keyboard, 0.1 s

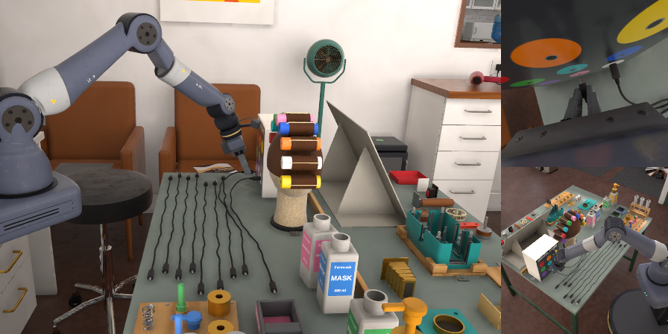R 6 487 1402, 39 92 4, 10 0 -100, 12. Base. Camera 545, 1 32 95, 100 -4 0

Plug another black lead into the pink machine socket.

> d4 x12
